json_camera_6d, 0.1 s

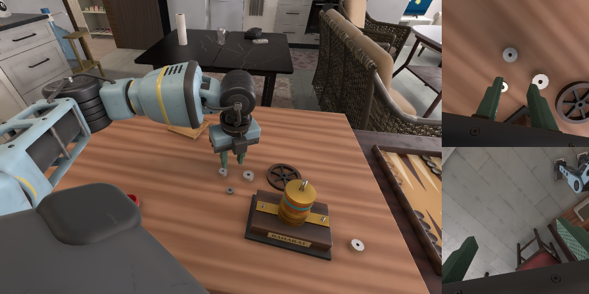R 336 515 -213, 0 74 67, -77 -43 48, 110. L 30 38 565, -1 68 73, 95 -22 22, 34. Base. Head 40 42. Camera 1292, 0 -74 -67
{"right": {"position": [0.336, 0.515, -0.213], "rotation": [-0.638, 0.515, -0.573, -0.770, -0.425, 0.476], "gripper": 0.110}, "left": {"position": [0.030, 0.038, 0.565], "rotation": [-0.311, -0.698, 0.646, 0.950, -0.218, 0.222], "gripper": 0.034}, "base": [0.000, 0.000, 0.000], "head": [0.692, 0.734]}

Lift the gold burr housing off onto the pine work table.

{"right": {"position": [0.336, 0.515, -0.213], "rotation": [-0.638, 0.515, -0.572, -0.770, -0.425, 0.475], "gripper": 0.110}, "left": {"position": [0.060, 0.034, 0.518], "rotation": [-0.176, -0.788, 0.590, 0.984, -0.127, 0.123], "gripper": 0.074}, "base": [0.000, 0.000, 0.000], "head": [0.690, 0.734]}
